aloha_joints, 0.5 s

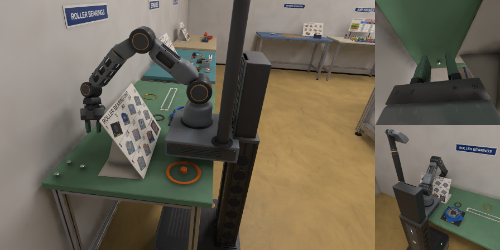R joints -4 45 94 27 47 63, 538 101 98, -7 33 -94, -98 -20 0, 35. Torso joints 585. Base. Camera 12 1005 677, 8 -87 -49, -99 -12 5
[-0.079, 0.782, 1.648, 0.479, 0.821, 1.095, 0.37, 0.585, 0.000, 0.000, 0.000]

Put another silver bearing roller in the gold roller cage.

[-0.325, 0.852, 1.543, 0.487, 0.824, 1.182, 0.37, 0.585, 0.000, 0.000, 0.000]
